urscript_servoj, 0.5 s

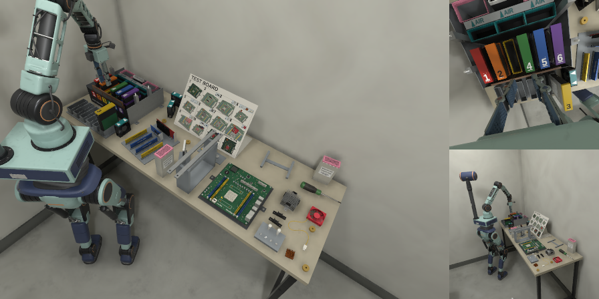R joints 22 34 26 103 -20 48 48, 523 -21 211, 1 -1 -100, -56 -83 0, 41. Torso joints 405. Base. Camera -658 -559 1009, 68 -8 -73, -1 -99 11
servoj([0.3830, 0.5860, 0.4507, 1.7957, -0.3471, 0.8295, 0.8371])
rq_move(180)
set_torso([0.405])
set_base([0.000, 0.000, 0.0000])

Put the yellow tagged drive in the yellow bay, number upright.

servoj([0.5855, 0.3194, 0.5044, 2.2343, -0.2627, 0.6407, 0.7001])
set_base([0.000, 0.000, 0.0001])
